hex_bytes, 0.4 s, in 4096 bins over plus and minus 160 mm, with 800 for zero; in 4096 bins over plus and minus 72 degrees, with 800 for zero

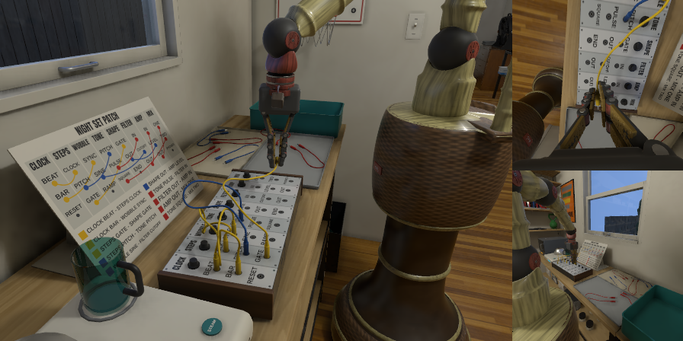R 50 330 784, -2 100 1, -100 -2 7, 8. Base. Camera 1318, 0 42 91, 100 0 0

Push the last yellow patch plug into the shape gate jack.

87686F6B47F67C8333FFF800800800
